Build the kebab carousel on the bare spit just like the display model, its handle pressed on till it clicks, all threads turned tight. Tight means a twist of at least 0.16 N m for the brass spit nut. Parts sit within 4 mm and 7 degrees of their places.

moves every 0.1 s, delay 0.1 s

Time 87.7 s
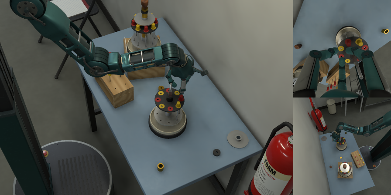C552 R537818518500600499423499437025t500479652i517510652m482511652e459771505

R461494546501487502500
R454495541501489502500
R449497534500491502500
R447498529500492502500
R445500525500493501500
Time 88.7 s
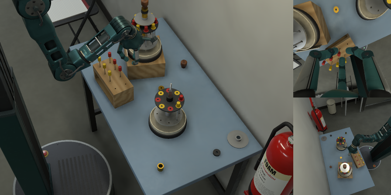C552 R486816552499600499445499416025t500479652i518510652m482510653e425783510

R471511509
R483513506500499500500
R493509503
hold
hold
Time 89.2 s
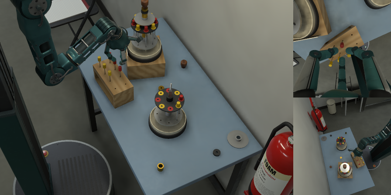C552 R475820556501600499446500416025t500479652i518510652m482510653e414784505

hold
R500510500
R500520500
R500524500
R500522500t500502501i498499501m503498500
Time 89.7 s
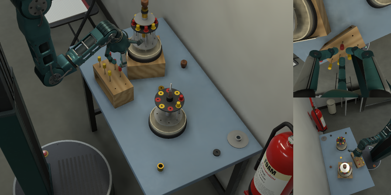C552 R475826556500600499446500416025t500479652i518510652m482510653e414784504

R500519500t500504501i496498501m505497500
R500514500501500500500t500505500i496498500
R500508500t500506500i495497500m505497500
Rt500506500i495497500m505497500
Rt500505500i495497500m505497500
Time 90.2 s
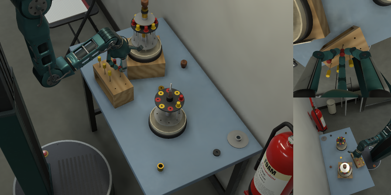C552 R475833556500600500447500415013t500485653i513508653m487507653e412784503

Rt500505497i493496496m507496496
Rt500516491i480488486m520488486
Rt500525483i469482474m531482474
Rt500527482i466481471m533481471
hold
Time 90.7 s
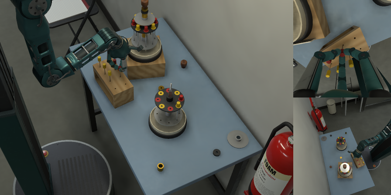C552 R475833556500600500447500416008t500488652i511507652m490506652e412784503

R500498500i467481472m532482472
R500490500
R500480500
R500469499
R500462499
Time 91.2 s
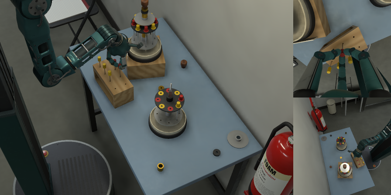C552 R475828556500600500447500415008t500488652i511507652m490506652e412784503

R501458499
R502457497
R509458489499500500500
R518461479499500499500
R527468468499501498500
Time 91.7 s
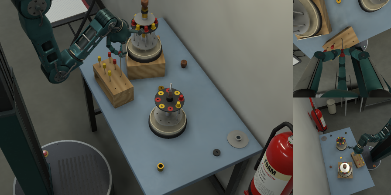C552 R477806552501600500446501416008t500488652i511507652m490506652e419784507

R533476460499502498500
R536481456499502498500
R536484454500502499500
R535485454500503500500
R536486454501503500500
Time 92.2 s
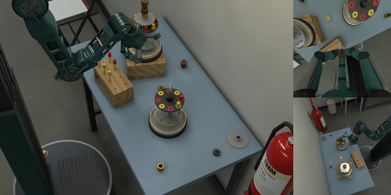C552 R494794531504600500444503417008t500488652i511507652m490506652e433782508

R537487455501502500500
R538488455501501500500
R540488458501499500500
R542490462501498501500
R540493468500498502500
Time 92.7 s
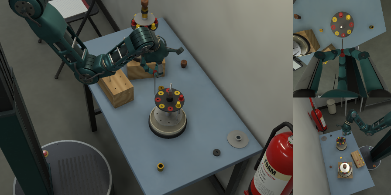C552 R514788507503600503443504418008t500488652i511507652m490506652e451776499

R535497475499498502500
R526503484499498501500
R517507491499499501500
R507505496
hold
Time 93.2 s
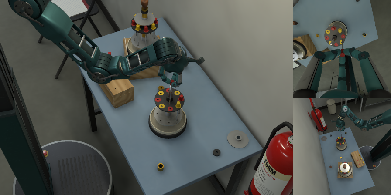C552 R528788497499600503445501417008t500488652i511507652m490506652e465767493

hold
hold
R500501501499500499500
R501500501498500499500
hold
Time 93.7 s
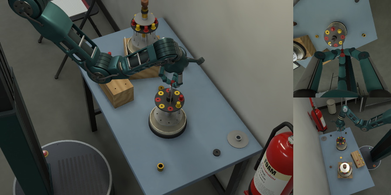C552 R528789497500600501445501417008t500488652i511507652m490506652e465767493

hold
hold
R500505500
R500510501
R500513501
R500513500
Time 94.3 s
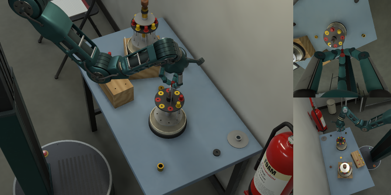C552 R529790497500600501445501417008t500488652i511507652m490506652e464768494

R500513500
R500513500
R500518500500500499500i467481471m532483473
R500524500
R500531500
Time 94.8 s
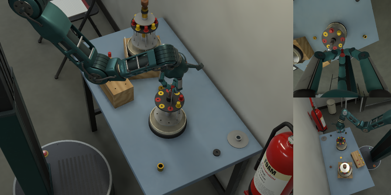C552 R529798498501600501445501417008t500488652i511507652m490506652e461770494

R500536500
R499537500
R500532500
R500525500
R500518500
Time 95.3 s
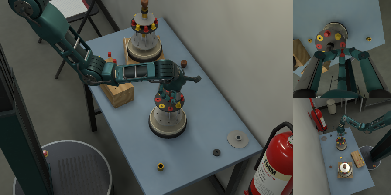C552 R529816498501600501445501417008t500488652i511507652m490506652e456773495

R500516500
R500515500
R499515500
R499514500t500520488i473485479m526486481
R500508500t500507497i490494495m509495495
